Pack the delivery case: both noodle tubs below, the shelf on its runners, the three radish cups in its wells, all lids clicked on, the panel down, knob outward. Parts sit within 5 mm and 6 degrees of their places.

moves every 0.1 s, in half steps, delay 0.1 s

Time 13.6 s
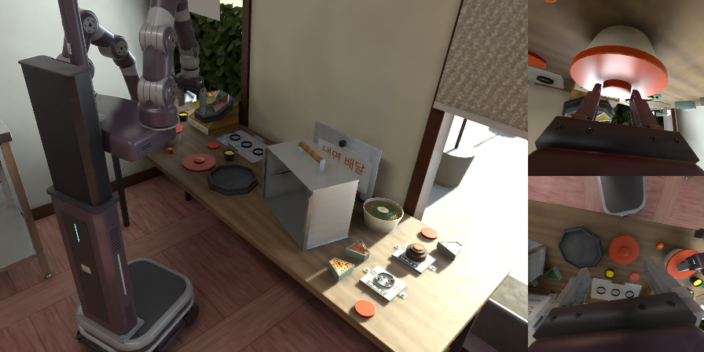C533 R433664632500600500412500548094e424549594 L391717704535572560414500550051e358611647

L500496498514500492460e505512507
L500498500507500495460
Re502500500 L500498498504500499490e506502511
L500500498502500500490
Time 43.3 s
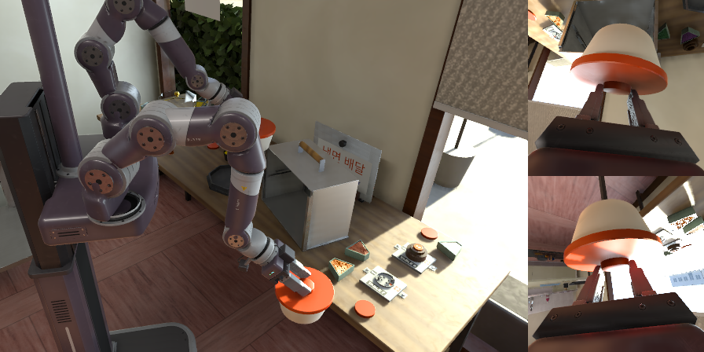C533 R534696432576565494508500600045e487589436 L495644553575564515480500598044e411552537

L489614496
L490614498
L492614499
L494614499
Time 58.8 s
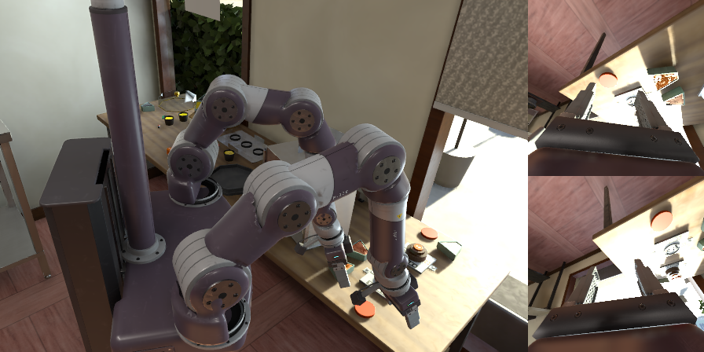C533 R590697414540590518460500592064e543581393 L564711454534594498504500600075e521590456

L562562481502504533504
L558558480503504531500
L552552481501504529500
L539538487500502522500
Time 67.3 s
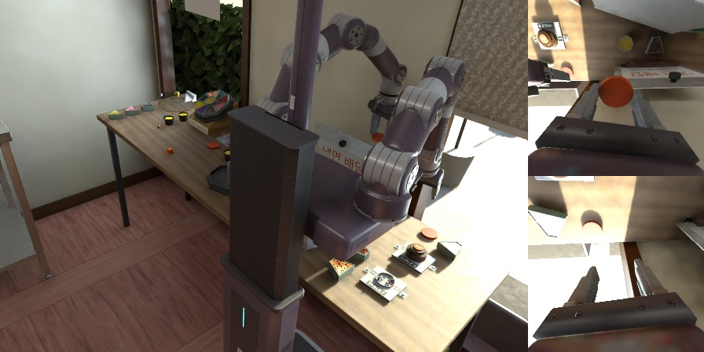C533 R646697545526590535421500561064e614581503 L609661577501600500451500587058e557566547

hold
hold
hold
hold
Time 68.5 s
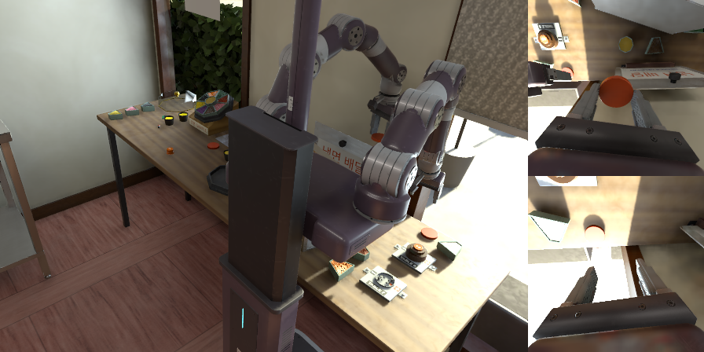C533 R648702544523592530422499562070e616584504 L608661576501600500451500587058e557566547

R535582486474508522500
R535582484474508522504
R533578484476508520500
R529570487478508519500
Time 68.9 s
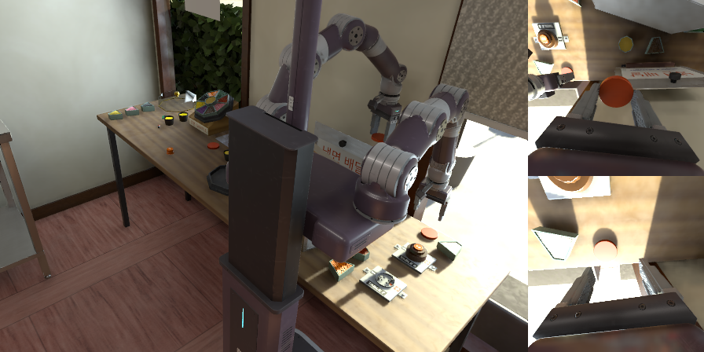C533 R655719541509599511425500567079e624600507 L609661576501600500451500587058e557566547

R522552490483506513500
R514532492490504508500
R505514497
R500502498
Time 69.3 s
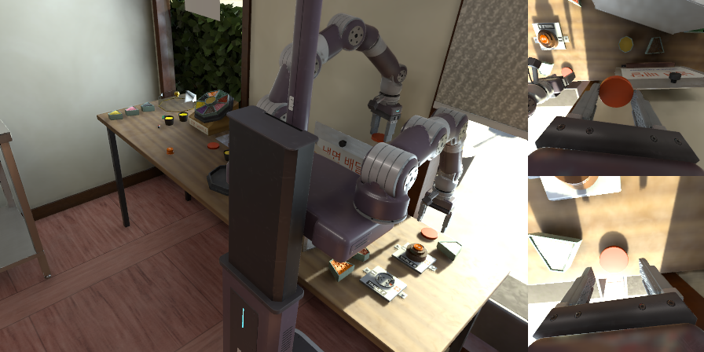C533 R660729539500600501428500569079e629617507 L609661576501600500451500587058e557566547

R498496500500500500500
hold
hold
hold
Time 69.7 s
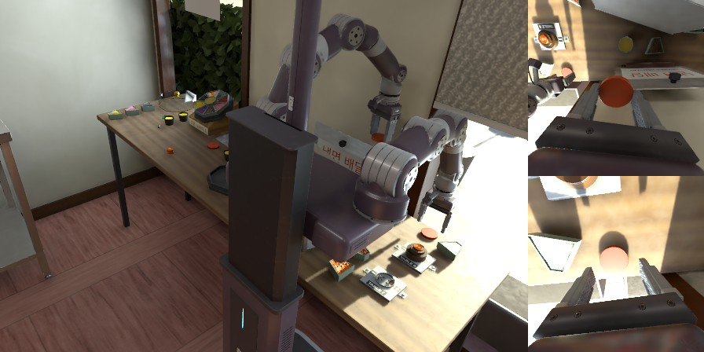C533 R660729539500600501428500570079e629618507 L608661576501600500451500587058e557566547

hold
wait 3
R497510495
R497520493500500500497
R497530491
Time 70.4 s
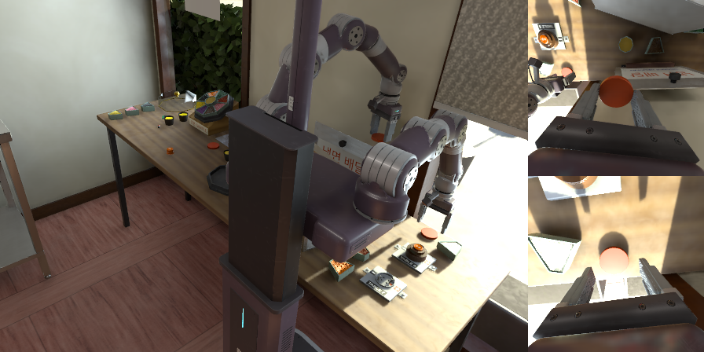C533 R659731539500600500428500569078e629618507 L608661576501600500451500587058e557566547

R499532494500502498500
R499530496
R498518500500500498460
R498508500500500500460
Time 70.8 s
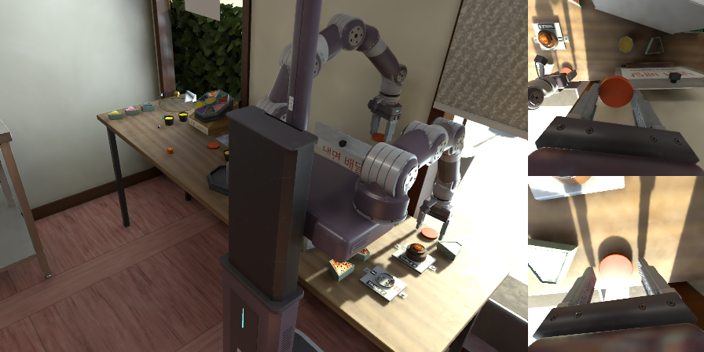C533 R660737538500600500429500570061e629624506 L608661576501600500451500587058e557566547

R498504498500500500490
R498504498500500500490
R498504498500500500490
hold
hold
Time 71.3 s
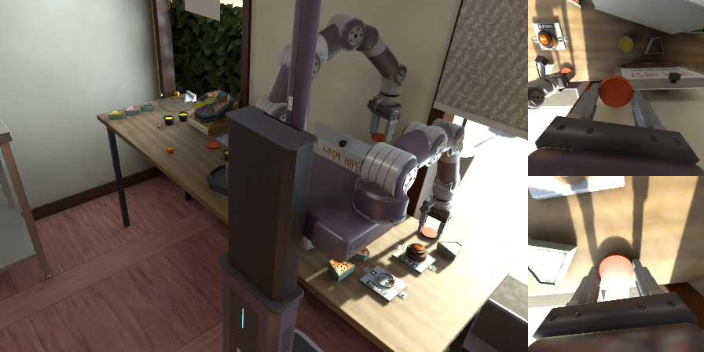C533 R660737538500600500429500570058e629626506 L608661576501600500451500587058e557566547

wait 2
R496488497
R491468494
R477438490500498502500
R461418481497496504500
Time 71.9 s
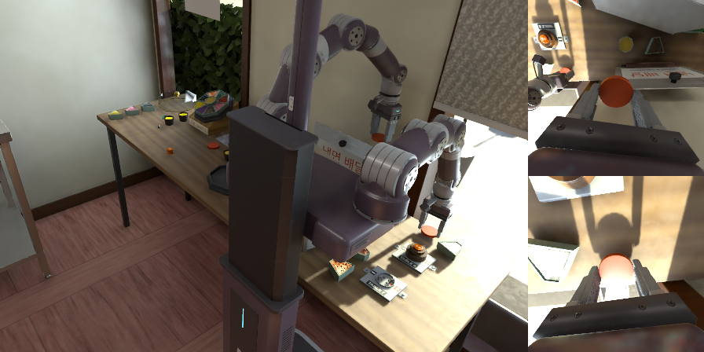C533 R659733538500600500429500570058e629622507 L609661576501600500451500587058e557566547

R449410477495494505500
R446408474493494505500
R446408474493494505500
R444410474493494507500
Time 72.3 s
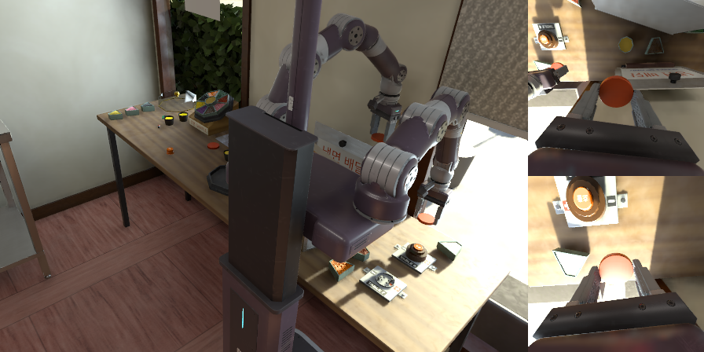C533 R649715533499600498426500567058e625602506 L608660576501600500451500587058e557566547

R444410474493492507500
R444410474495492507500
R444408474495492505500
R444408474493492505500
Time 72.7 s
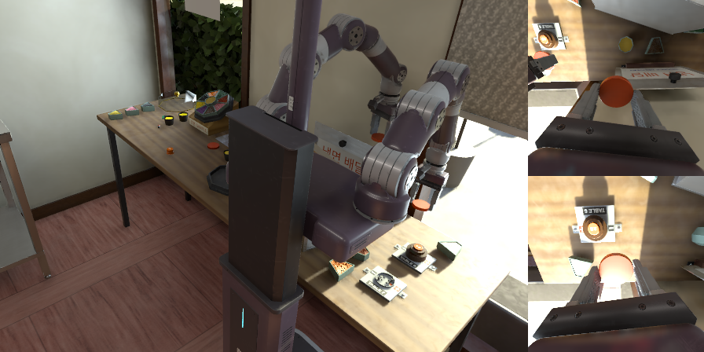C533 R638697528495600495423500563058e618583503 L608661576501600500451500587058e557566547

R444410474493492505500
R444410474493492505500
R448414474493492505500
R453422477493492505500
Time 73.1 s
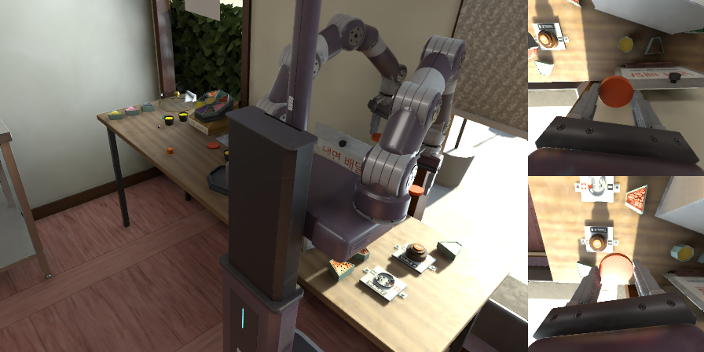C533 R627679523494599490419500559058e608567496 L608661576501600500451500587058e557566547

R464442483495494505500
R476462488497496504500
R489482494
hold
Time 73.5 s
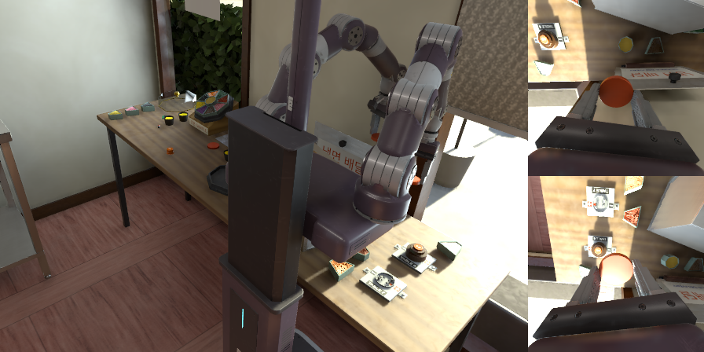C533 R620668520492599488417500556058e601559490 L608661576501600500451500587058e557566547

hold
hold
hold
B500501500
B501506502
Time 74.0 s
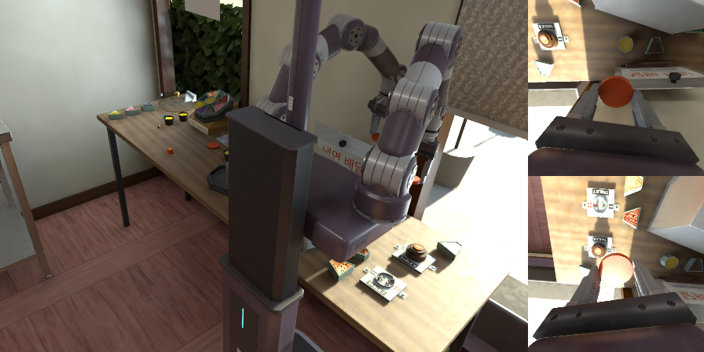C533 R620668520491599487417500556058e601558490 L608661576501600500451500587058e557566547

B502513504
B503520506
B504526507
B506532509
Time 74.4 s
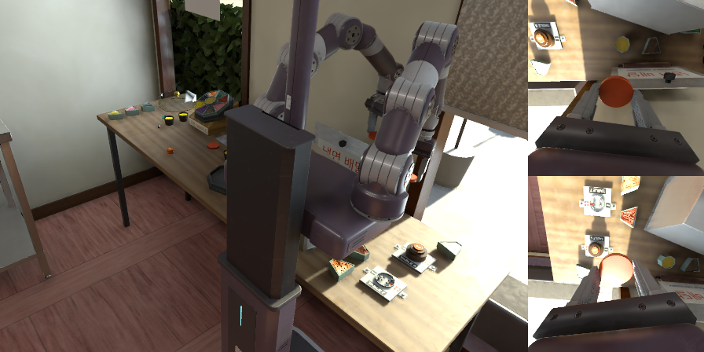C533 R618668524491599488416499555058e598558495 L605660580501600501450500587058e554566551

B506539511
B507545513
B508550514
B509554515
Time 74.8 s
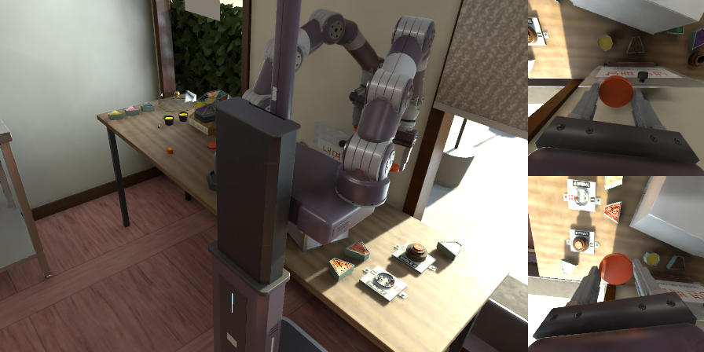C533 R608668540492599487415500552058e589558510 L594661596501600500447500585058e543566565

B509559517
B509564518
B510567519
B510570519
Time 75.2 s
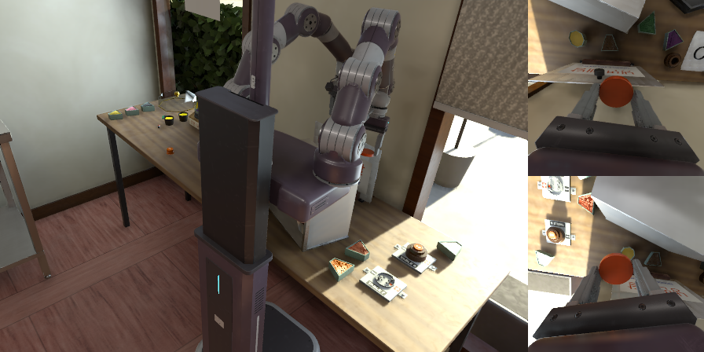C533 R591668565492599487412500548058e574558533 L575661619501600500443500582058e526566586

B511572520
B511574521
B511575522
B511576522
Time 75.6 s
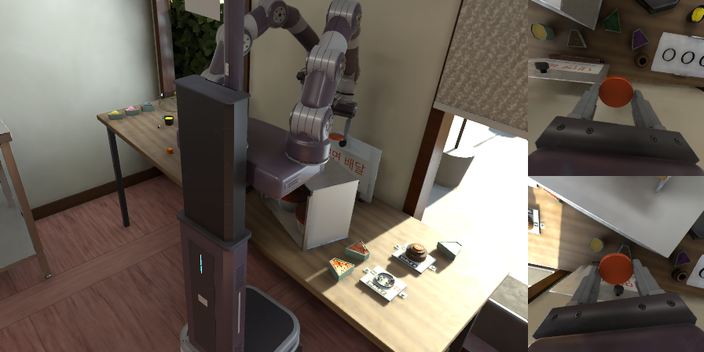C533 R569668593493599486410500543058e554558561 L549661647501600500439500579058e503566610

B511576521
B511575521
B511574521
B511572521
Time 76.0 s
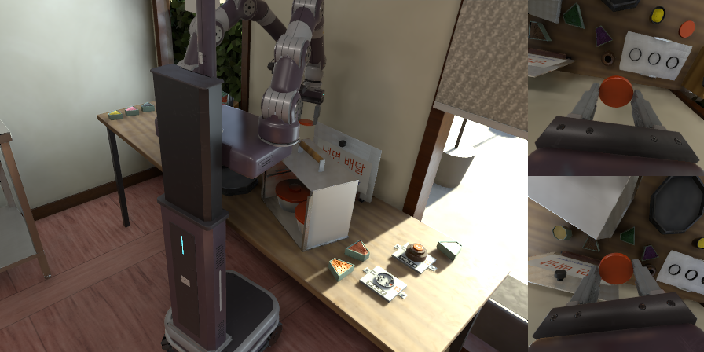C533 R544668622494599486407500537058e531558588 L521661674501600500434500575058e477566635

B510569519
B510565518
B509562517
B509558517
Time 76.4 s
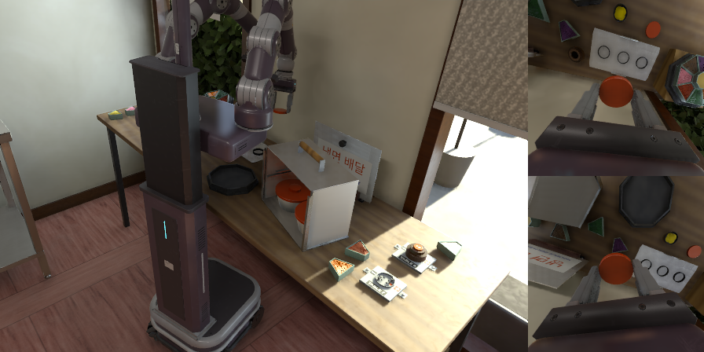C533 R519668647495599486405500532058e508558612 L493661698501600500430501571058e452566656

R501498496 B508553515
B507548514
B506542512
B506536510
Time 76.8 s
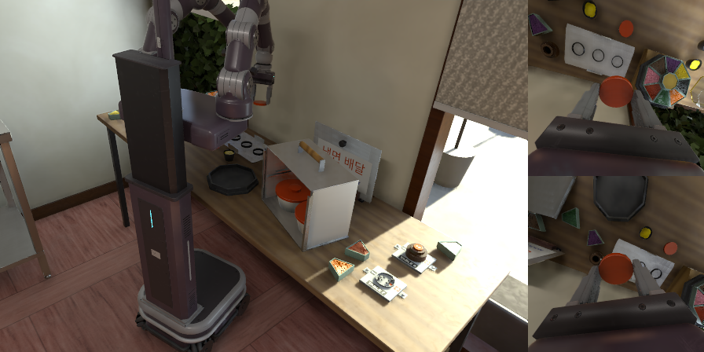C533 R499668665496599485404500528058e490558630 L471661715501600500427501568058e431566671

B505530508
B504524507
B503517505
B502510503
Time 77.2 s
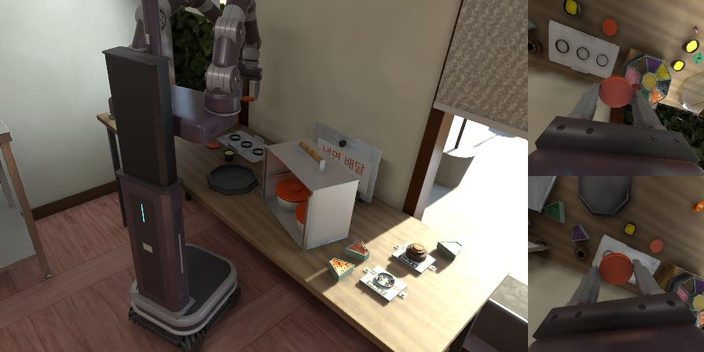C533 R487668675496599485403500525058e479558640 L458661725501600500425501566058e419566680

hold
hold
hold
hold
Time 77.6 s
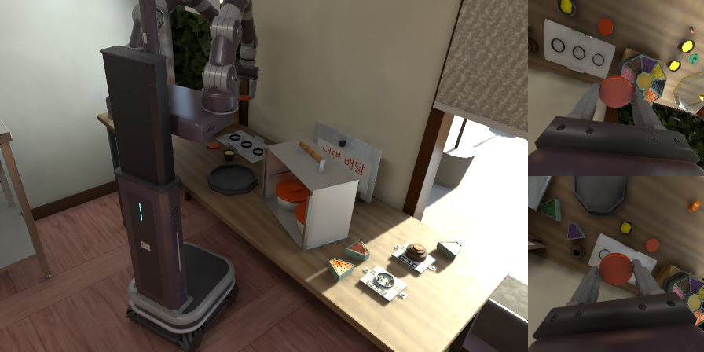C533 R485668677496599485403500525058e477558642 L455661726501600500425500566058e417566681

hold
hold
hold
hold
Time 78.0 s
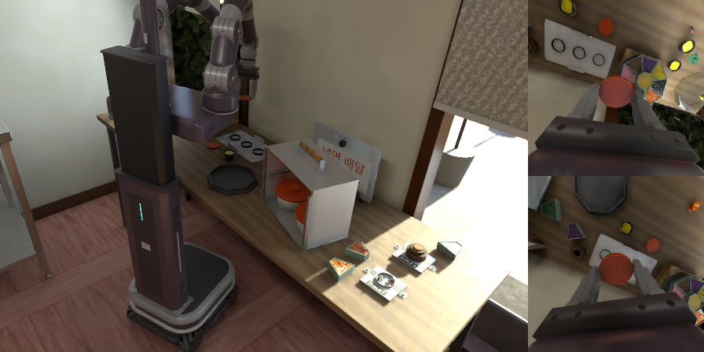C533 R485668677496599485403500525058e477558642 L455661726501600500425500566058e417566681

R495516495500498500500
R491540494
R483570493500496500500
R477592492500494500500
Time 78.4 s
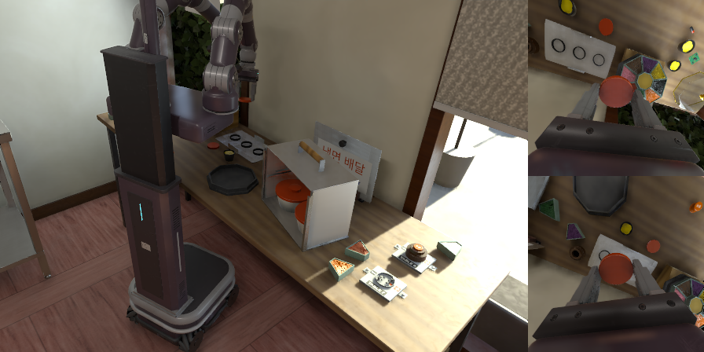C533 R484672677496599485403500524058e477560645 L455660726501600501425500566058e417566681

R473604491502492500500
R473608489502492500500
R473608489502490500500
R475606490502490500500
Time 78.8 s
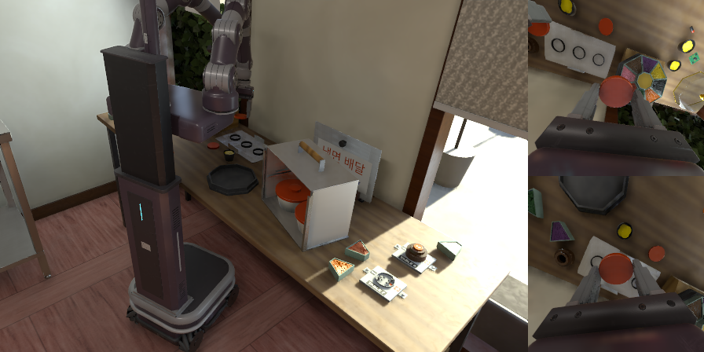C533 R479693676497599484402500519058e476573656 L455661726501600501425500566058e417566681

R475602490502492500500
R477594490502494498500
R483570493502494498500
R489544494
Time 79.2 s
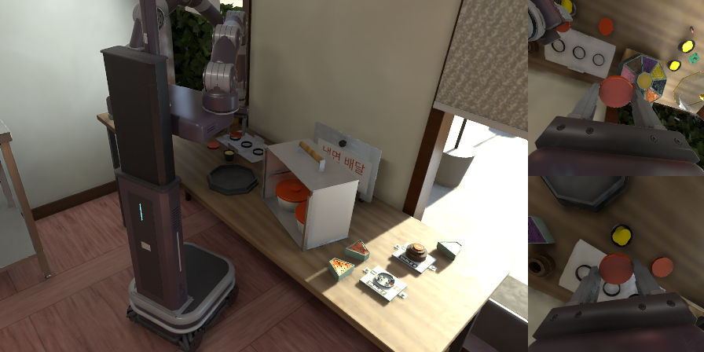C533 R475715674498599484401500513058e474591665 L455661726501600501425500566058e417566681

R494520497
hold
hold
hold
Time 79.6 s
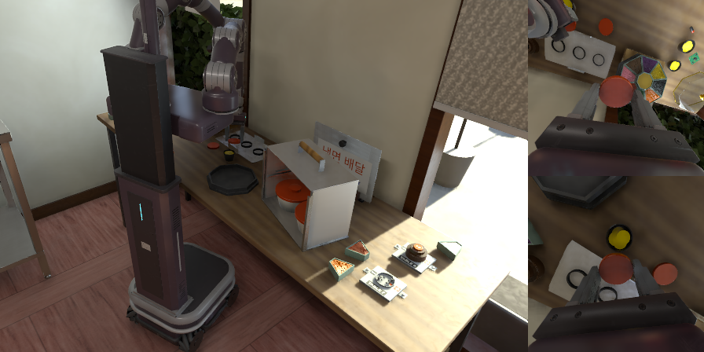C533 R473721673499599485401500512058e472596667 L455661726501600500425500566058e417566681

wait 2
R494500487500498500500
R487504471500496500500
R480508452500494500500
R478512443500492500500
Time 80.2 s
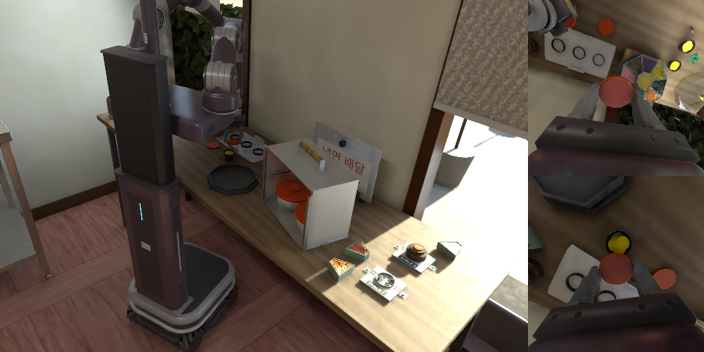C533 R472721670499599485400500510058e472596667 L455661726501600500425500566058e417566681

R481514456500492502500
R490518476
R497518491
R501518496
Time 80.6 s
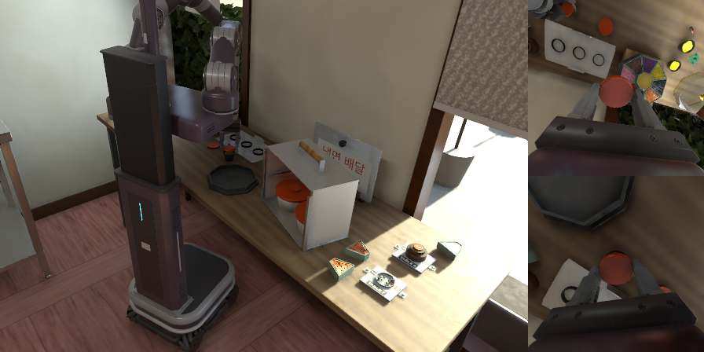C533 R468725662499599484400500506058e469598667 L455660726501600500425500566058e417566681

R499512494502500498500
R499506492508500499500
R499506494520500500500
R499508496529500499500
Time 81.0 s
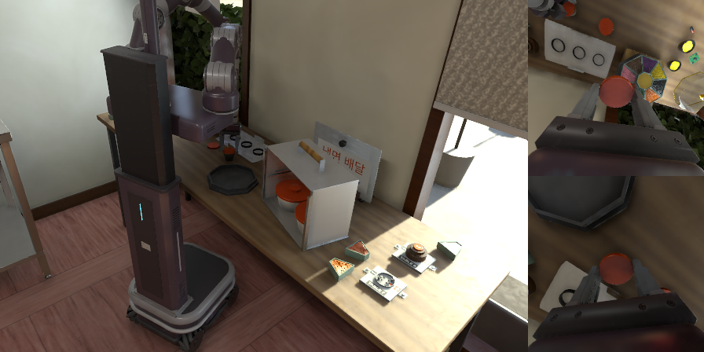C533 R468728662499599488400500506058e469601668 L455661726501600500425500566058e417566681

R498504498522500500500
R500500498510500500500
hold
hold
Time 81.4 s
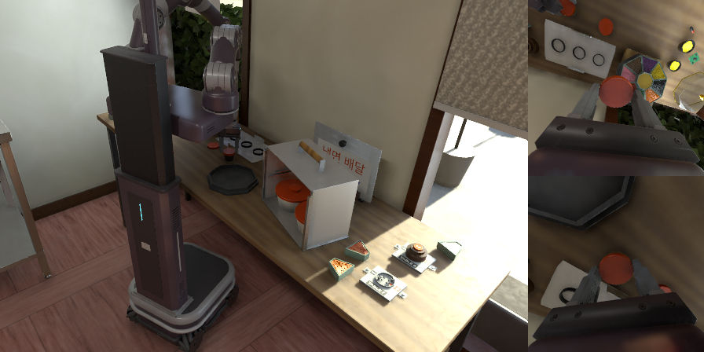C533 R468729662500600501400500506058e469602667 L455661726501600500425500566058e417566681

hold
hold
hold
R500500498
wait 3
R500508498
R500516498
R500522498
